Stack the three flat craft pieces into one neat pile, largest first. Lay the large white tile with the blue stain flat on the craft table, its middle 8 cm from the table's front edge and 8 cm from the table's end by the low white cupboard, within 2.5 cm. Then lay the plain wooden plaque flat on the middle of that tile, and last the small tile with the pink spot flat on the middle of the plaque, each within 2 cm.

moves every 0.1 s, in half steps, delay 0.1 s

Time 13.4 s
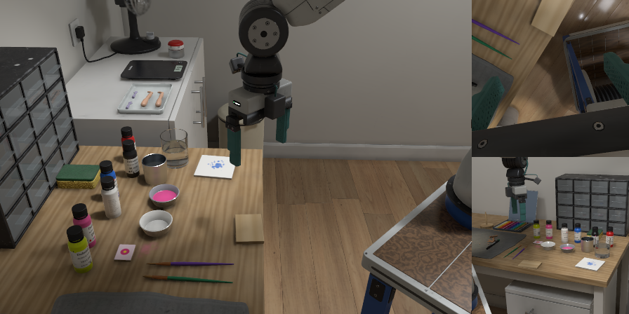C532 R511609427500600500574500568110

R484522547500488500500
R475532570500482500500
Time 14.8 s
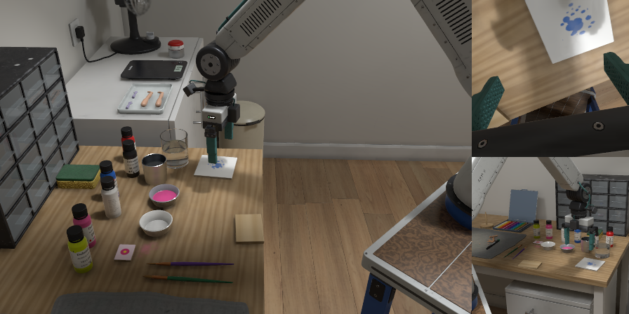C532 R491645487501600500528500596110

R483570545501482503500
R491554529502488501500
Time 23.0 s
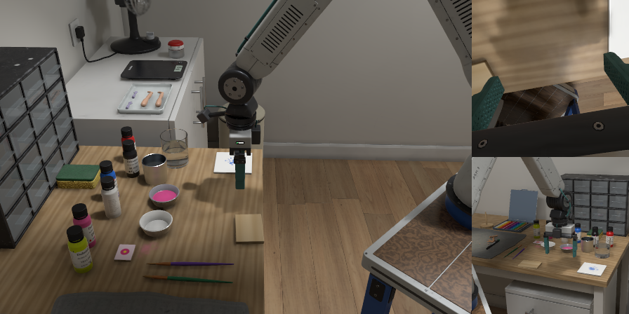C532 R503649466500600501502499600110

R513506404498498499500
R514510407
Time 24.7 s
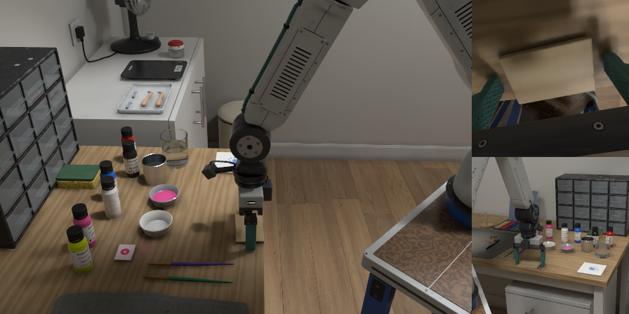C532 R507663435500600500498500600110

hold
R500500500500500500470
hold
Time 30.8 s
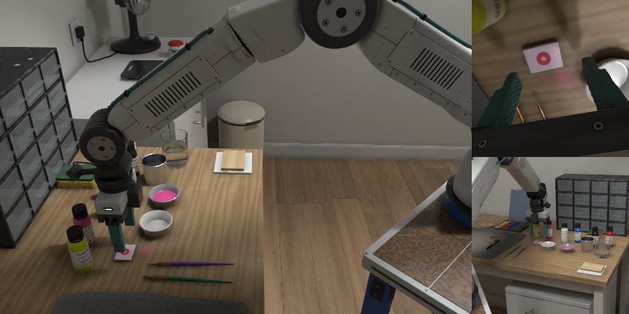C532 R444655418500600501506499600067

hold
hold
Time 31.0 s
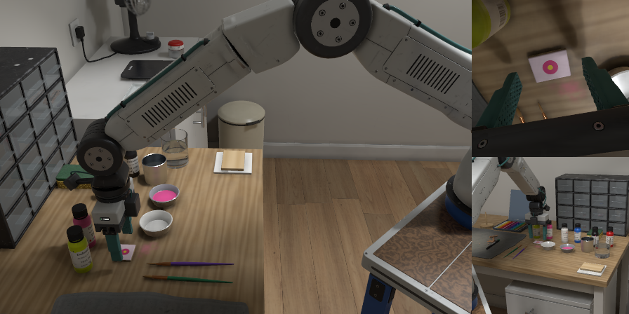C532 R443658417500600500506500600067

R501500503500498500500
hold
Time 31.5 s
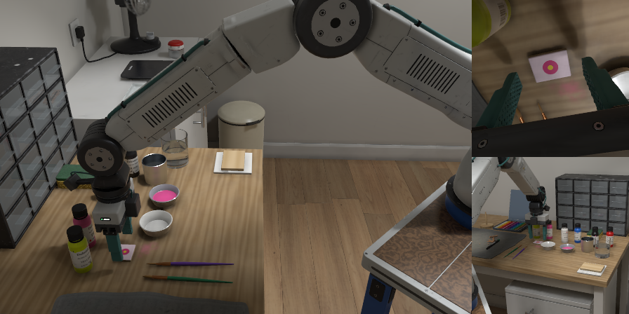C532 R443658417500600500505500600067

R504526500
R503524499
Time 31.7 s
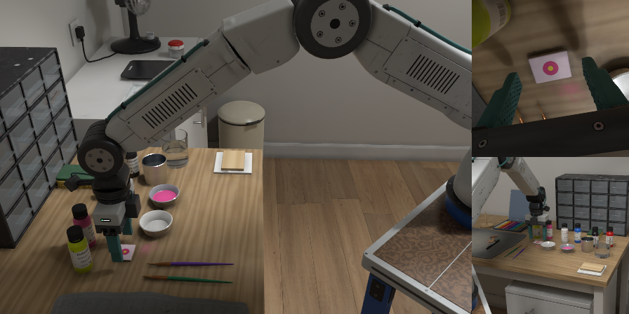C532 R443660417500600500505500600067

R500514500
R500506500
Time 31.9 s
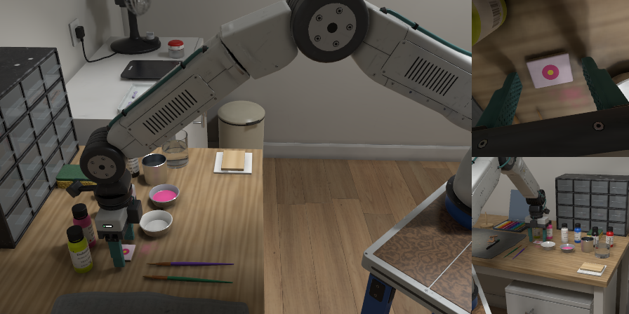C532 R443663417500600500505500600067

hold
hold
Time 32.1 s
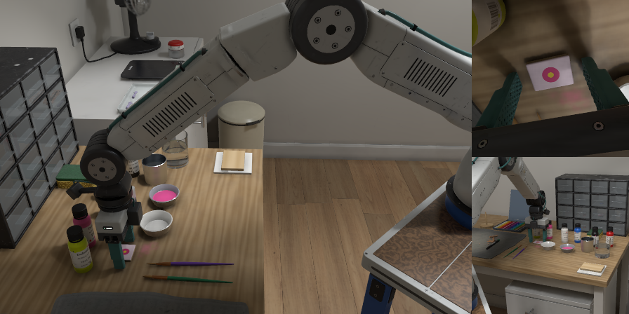C532 R443663417500600500505500600067

R500500500
R500500500500500500468
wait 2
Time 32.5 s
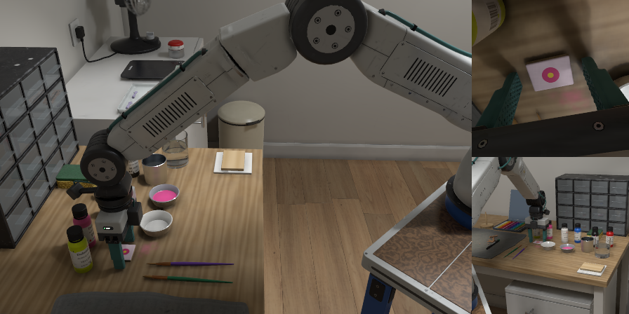C532 R443663417500600500505500600067

hold
hold
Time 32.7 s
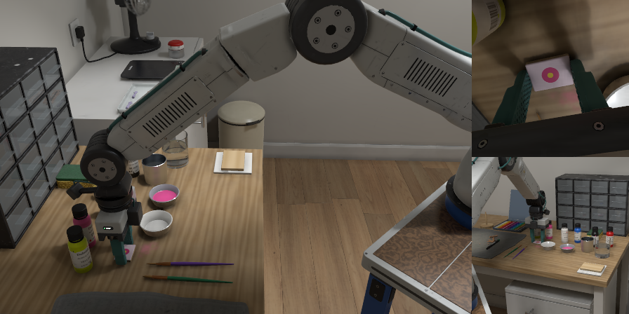C532 R443663417500600500505500600044

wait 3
R500492500
R502480501
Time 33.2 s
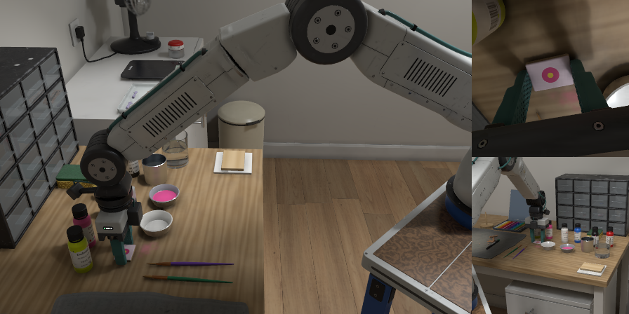C532 R443663417500600500505500600044

R504468501
R506460502
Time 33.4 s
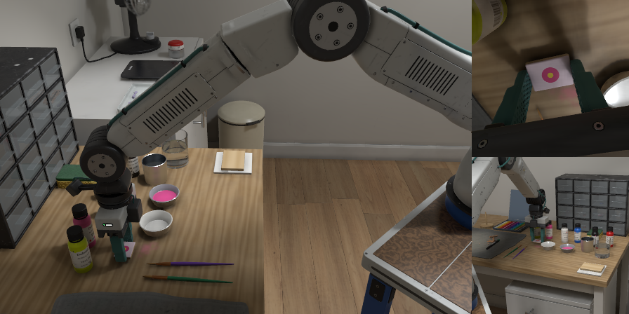C532 R443661417500600500505500600044

R507462505
R507468505
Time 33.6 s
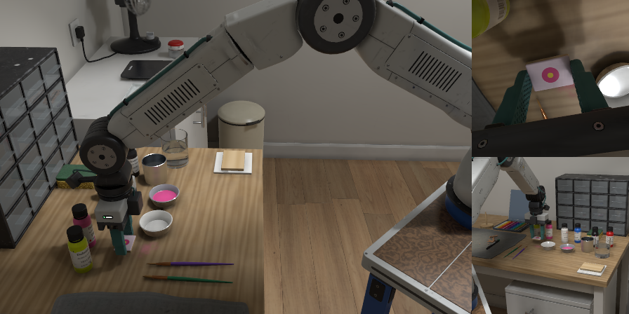C532 R444655417500600500505500600044

R506482502
hold
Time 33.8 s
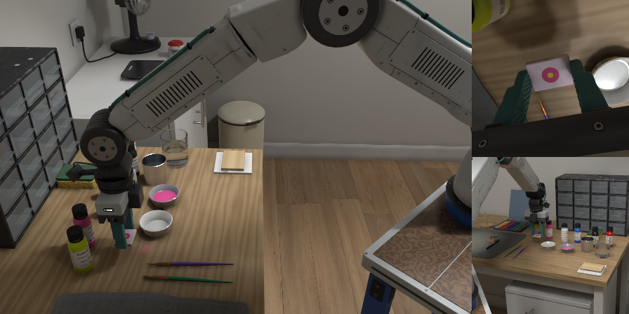C532 R445653417500600500505500600044

hold
hold
R517498511
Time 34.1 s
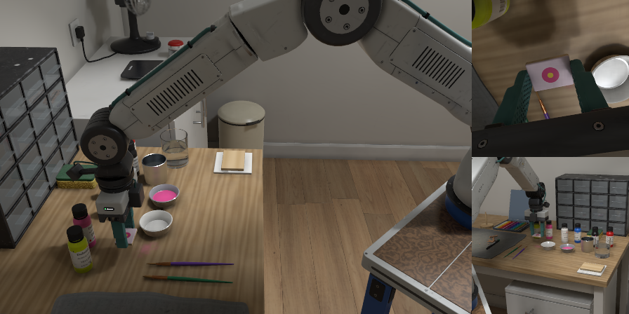C532 R445653417500600500505500600044

R536498524
R554496542
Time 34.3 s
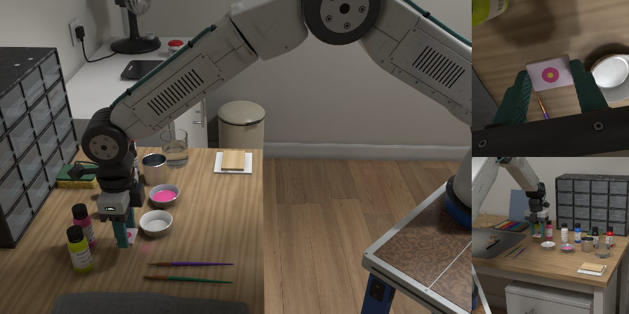C532 R446653418500600500505500600044

R572496558
R579494569
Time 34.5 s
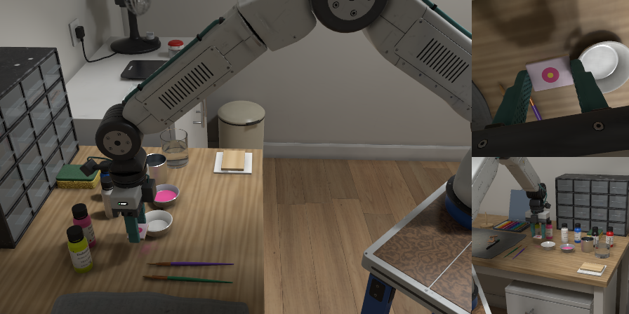C532 R454653424500600500505500600044

R576496576
R571496583
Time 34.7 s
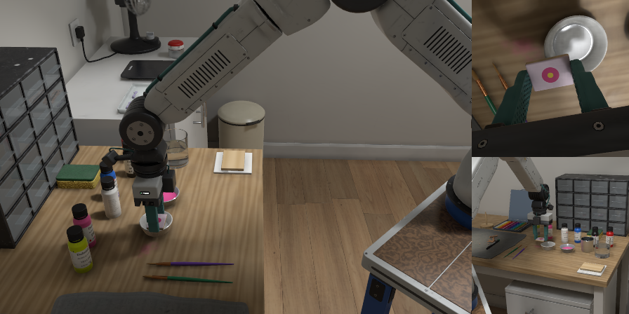C532 R463652432500600500505500600044

R568496586
R563498588
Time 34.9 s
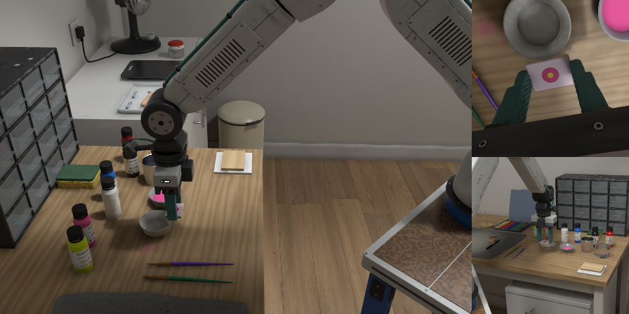C532 R471652441500600500505500600044

R559498593
R553500595
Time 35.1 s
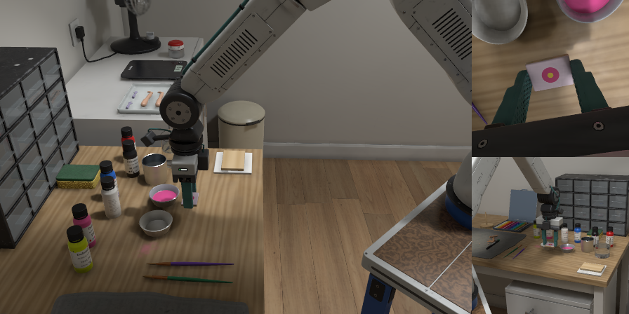C532 R476652449500600500505500600044

R549500596
R546500597
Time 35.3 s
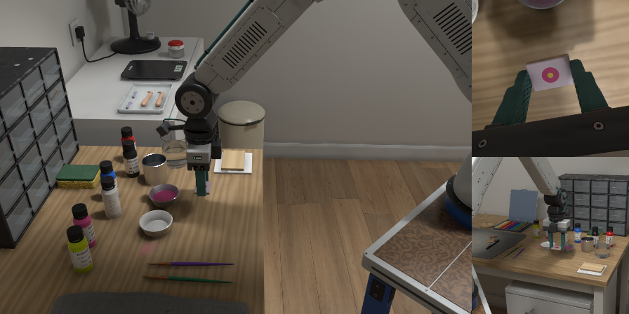C532 R483652459500600500505500600044

R543502600
R539504600
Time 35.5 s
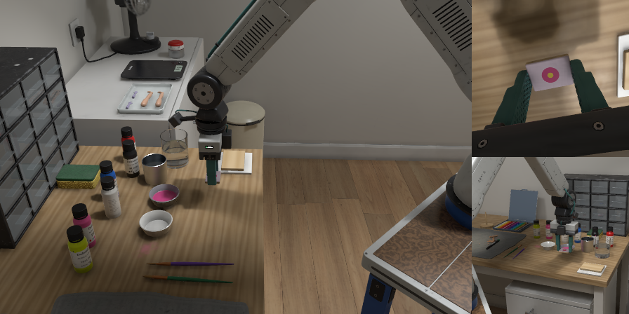C532 R489652473500600500505500600044

R536508602
R531512598
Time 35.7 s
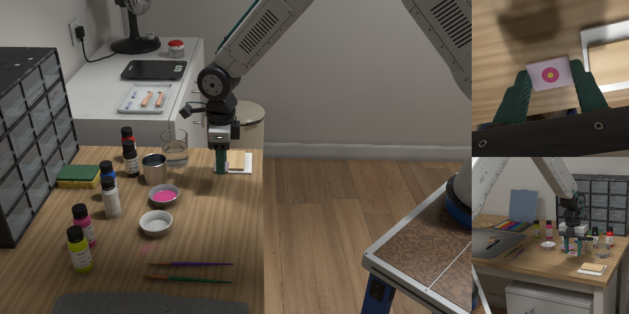C532 R492652481500600500505500600044

R525518587
R516524560
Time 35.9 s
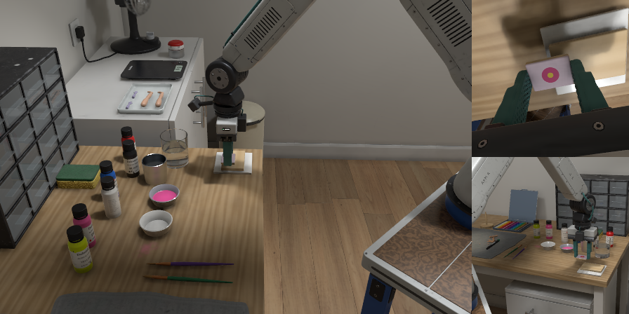C532 R497654495500600500505500600044

R507526533
R503522514
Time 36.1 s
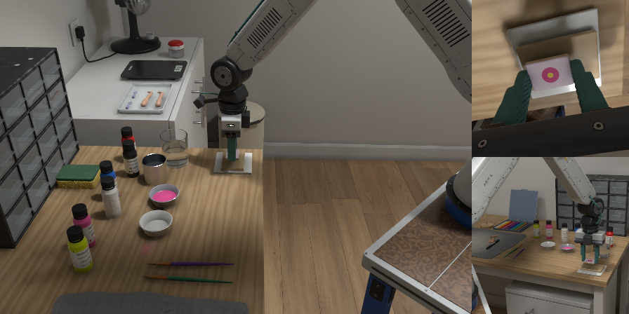C532 R498656500500600500505500600044

R500514504500500500516
R500506500
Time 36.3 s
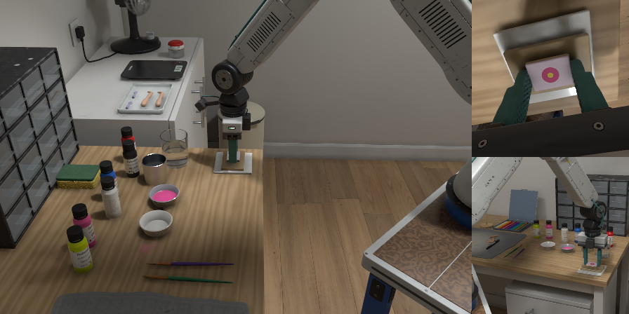C532 R499659501500600500505500600044

hold
hold
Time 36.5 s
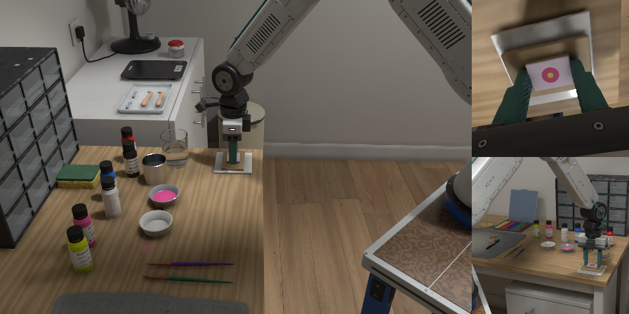C532 R499659501500600500505500600044

hold
hold
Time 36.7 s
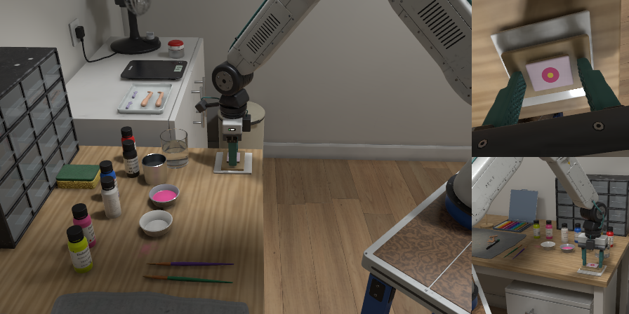C532 R499659501500600500505500600060

hold
hold
R500486500500500500540
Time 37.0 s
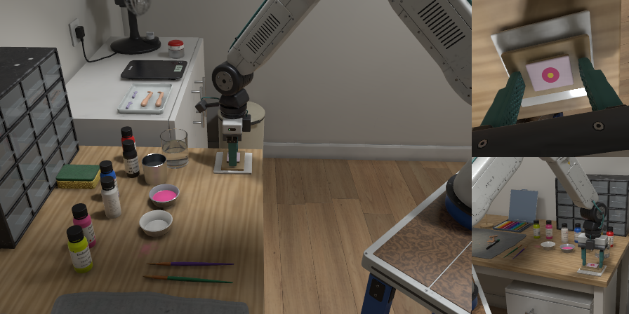C532 R499659501500600500505500600060

R500472500500500500540
R502462501500500500521
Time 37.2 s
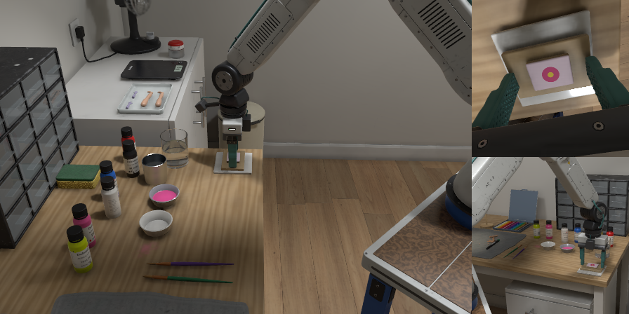C532 R499657501500600500505500600100

R504456500
R513440499
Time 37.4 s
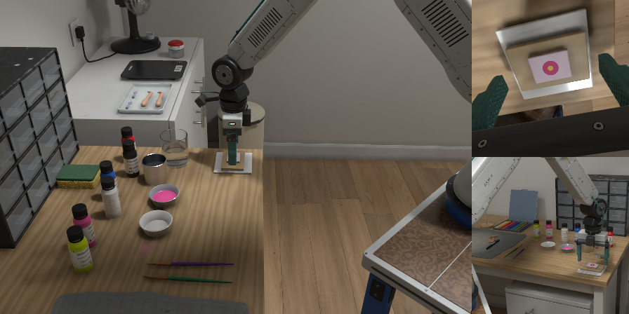C532 R499653501500600500505500600100

R524428499
R537430499
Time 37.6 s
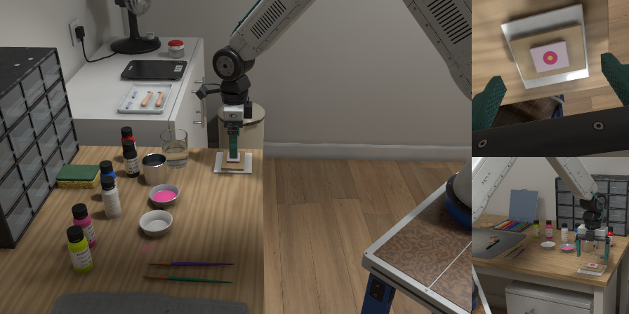C532 R500648501500600500505500600110

R541440499
R535458498
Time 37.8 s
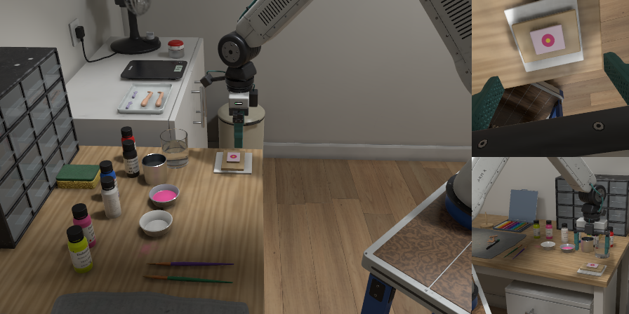C532 R504640501500600500505500600110

R526472499
R515488499
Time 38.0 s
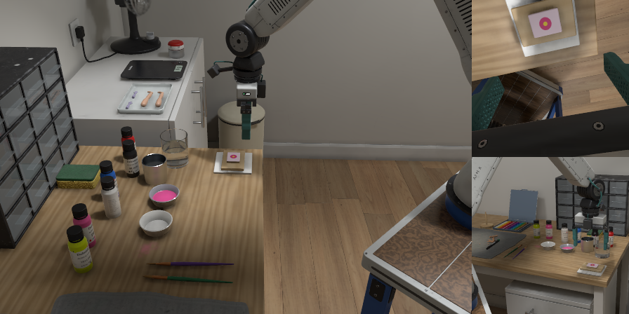C532 R509634501500600500505500600110

hold
R500500500
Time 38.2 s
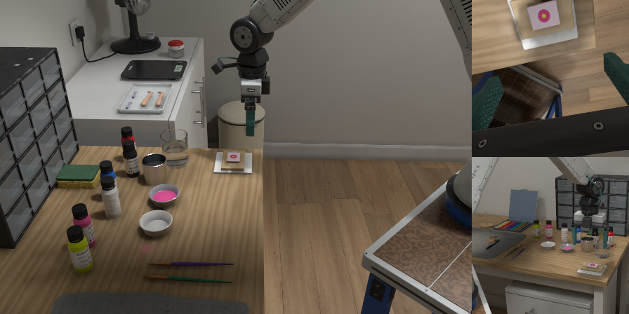C532 R510633501500600500505500600110

hold
hold
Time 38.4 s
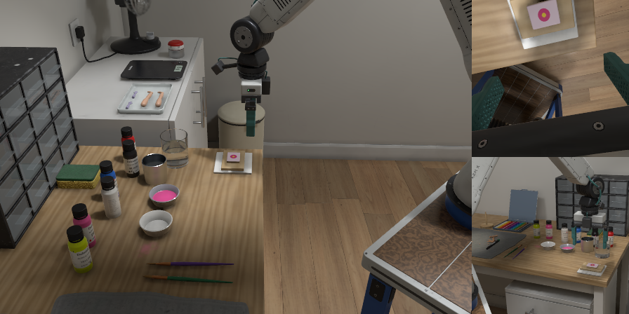C532 R510633501500600500505500600110

hold
hold
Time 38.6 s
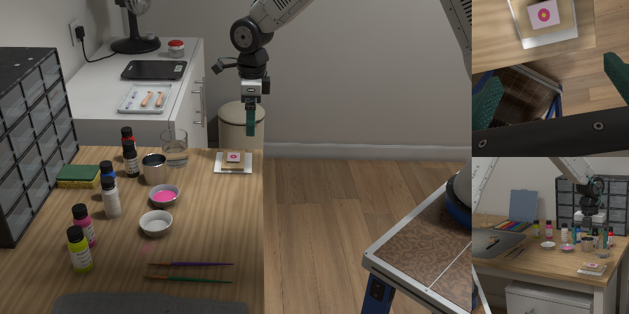C532 R510633501500600500505500600110

hold
hold
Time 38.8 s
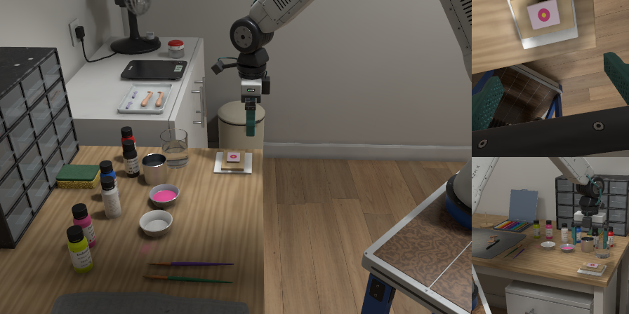C532 R510633501500600500505500600110

hold
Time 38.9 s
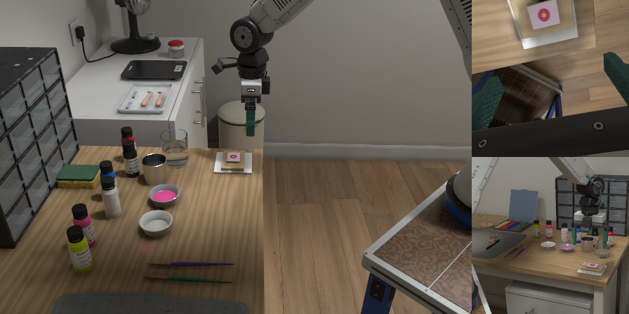C532 R510633501500600500505500600110

hold
hold
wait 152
done
